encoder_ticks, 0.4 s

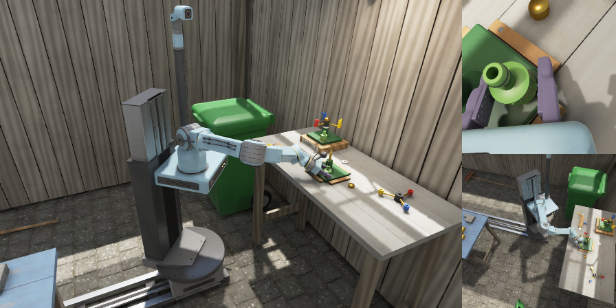R joints 32 79 68 104 45 -75 126, 737 78 42, 90 -3 -43, -3 -100 -1, 42. Torso joints 526. Base. Camera 655 -1248 832, -26 84 -48, 96 30 0
2411,2950,2827,3230,2559,1197,3480,42,526,0,0,2048

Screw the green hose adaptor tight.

2390,2952,2824,3197,2565,1207,3471,41,526,0,0,2048
